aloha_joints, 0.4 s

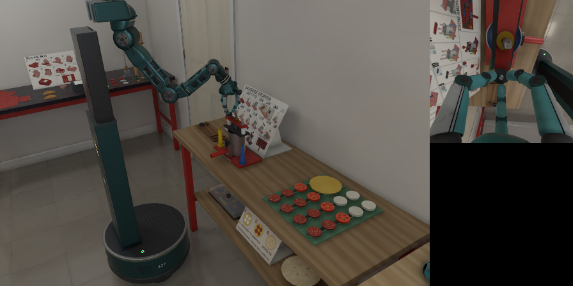R joints 38 28 100 9 -89 169, 477 -287 235, 0 0 -100, -92 40 0, 22, tips 0 -19 152, 17 10 152, -18 10 153. Torso joints 781. Base. Camera -345 -1714 906, 40 79 -46, 88 -48 -5
[0.659, 0.494, 1.743, 0.155, -1.554, 2.948, 0.15, 0.000, -0.019, 0.152, 0.017, 0.010, 0.152, -0.018, 0.010, 0.153, 0.781, 0.000, 0.000, 0.000]

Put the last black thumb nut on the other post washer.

[0.656, 0.494, 1.742, 0.151, -1.552, 2.951, 0.20, 0.000, -0.026, 0.152, 0.022, 0.013, 0.152, -0.022, 0.013, 0.153, 0.782, 0.000, 0.000, 0.000]
